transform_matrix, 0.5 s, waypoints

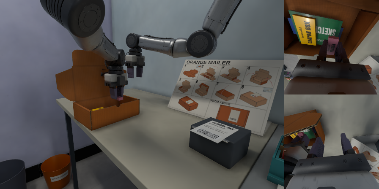R 511 -147 180, 1 0 -100, 3 -100 0, 50. L 476 -5 96, 0 -1 -100, 2 -100 1, 25. Base. Camera -85 368 260, 70 -67 -23, -69 -72 1
right matrix: 1.000 0.027 0.007 0.511 0.027 -1.000 0.002 -0.147 0.007 -0.002 -1.000 0.180; gripper: 0.050
left matrix: 1.000 0.025 -0.001 0.476 0.025 -1.000 -0.006 -0.005 -0.001 0.006 -1.000 0.096; gripper: 0.025
base: 0.000 0.000 0.000

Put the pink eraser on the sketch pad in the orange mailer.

right matrix: 1.000 0.027 0.006 0.510 0.027 -1.000 0.002 -0.148 0.007 -0.002 -1.000 0.180
left matrix: 1.000 0.025 -0.003 0.476 0.025 -1.000 -0.006 -0.004 -0.004 0.006 -1.000 0.044; gripper: 0.038
